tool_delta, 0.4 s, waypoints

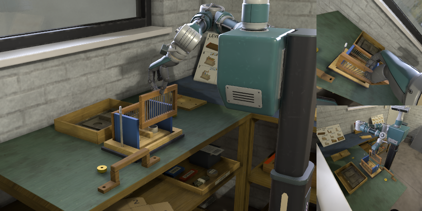R -1 406 1334, -2 100 0, -79 -2 62, 7, tips 15 36 124, 24 57 125, 6 58 125, -10 42 56, -22 42 51. Base. Camera 1486, 0 33 94, 100 1 0

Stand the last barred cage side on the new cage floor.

R499498565500500500493t503523491i497487495m499489495r500499501l500500500 B500500500
